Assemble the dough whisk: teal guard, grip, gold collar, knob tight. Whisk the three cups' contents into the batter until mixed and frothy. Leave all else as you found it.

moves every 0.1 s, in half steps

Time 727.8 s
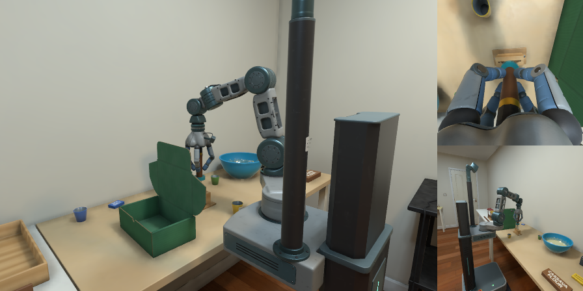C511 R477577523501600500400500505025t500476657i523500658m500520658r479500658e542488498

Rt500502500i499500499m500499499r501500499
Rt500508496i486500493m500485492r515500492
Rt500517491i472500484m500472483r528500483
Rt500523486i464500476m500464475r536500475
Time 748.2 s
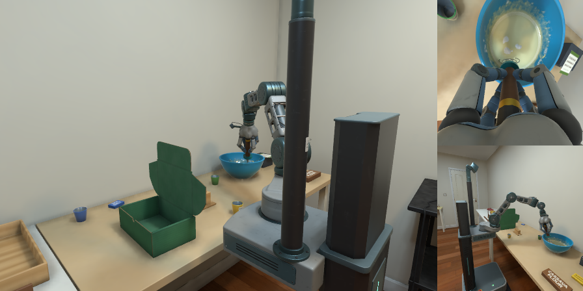C511 R542576613507593535591480537020t500478656i521500657m500517657r482500657e558500527

R529530575525506488500i465498476m501467478r535498476
R484532586530496506500i465498476m501467478r535498476
R445518558521488522500i465498476m501467478r535498476
R423500511504484531500i465498476m501467478r535498476
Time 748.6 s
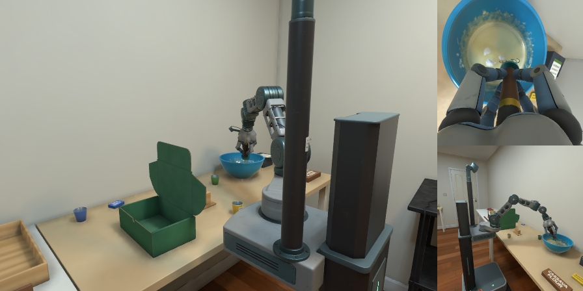C511 R537581626499587549591480536020t500478656i521500657m500517657r482500657e557504532

R432482462487486529500i465498476m501467478r535498476
R464470424473490518500i465498476m501467478r535498476
R508470423469498501500i465498476m501467478r535498476
R544482451478506483500i465498476m501467478r535498476
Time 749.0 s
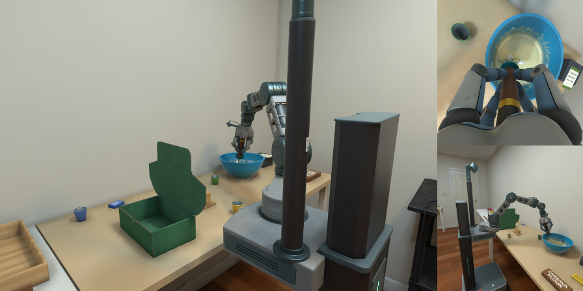C511 R532576612491594534590494542020t500478656i521500657m500517657r482500657e560500527

R562500494493510472500i465498476m501467478r535498476
R561516531509512470500i465498476m501467478r535498476e468494484
R537526561520508483500i465498476m501467478r535498476
R497528581528500502500i465498476m501467478r535498476
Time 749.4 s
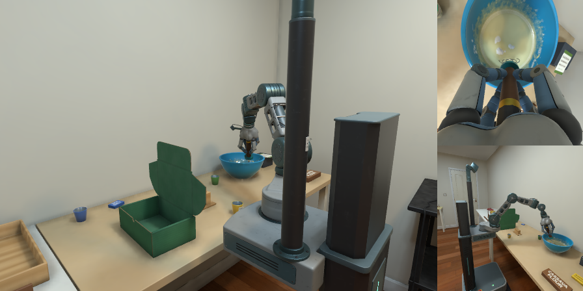C511 R542579619506591541591478535020t500478656i521500657m500517657r482500657e558502529

R456520566524492519500i465498476m501467478r535498476
R429506522508486527500i465498476m501467478r535498476
R445486471490488523500i465498476m501467478r535498476
R484472434476494508500i465498476m501467478r535498476
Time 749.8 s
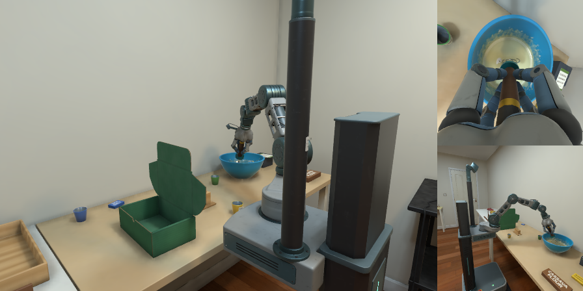C511 R531579620490590543591490541020t500478656i521500657m500517657r482500657e559503531

R518472435476500497500i465498476m501467478r535498476
R530484468485504489500i465498476m501467478r535498476
R524498495494504489500i465498476m501467478r535498476
R510502504i465498476m501467478r535498476
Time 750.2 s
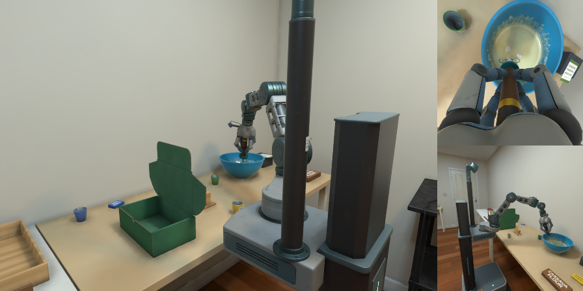C511 R536576613497594535591488541020t500478656i521500657m500517657r482500657e560500527

R504500504i465498476m501467478r535498476
Ri465498476m501467478r535498476
Ri465498476m501467478r535498476
Ri465498476m501467478r535498476
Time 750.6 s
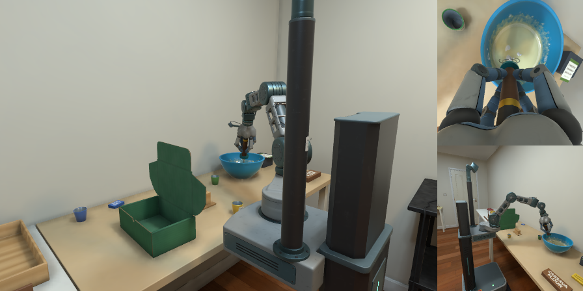C511 R536576613497594534591488540020t500478656i521500657m500517657r482500657e560500527

Ri465498476m501467478r535498476
Ri465498476m501467478r535498476
R503512524507502498500i465498476m501467478r535498476
R507528555518502498500i465498476m501467478r535498476
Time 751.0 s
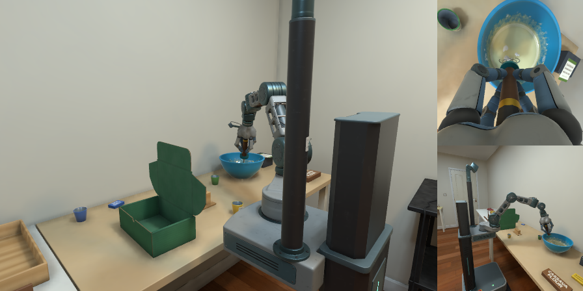C511 R536577616498593538591486539020t500478656i521500657m500517657r482500657e559500528

R504530564521502498500i465498476m501467478r535498476
R499518548517500499500i465498476m501467478r535498475
R490502508503498503500i465498476m501467478r535498475
R483492465486496506500i465497476m501467478r535497476
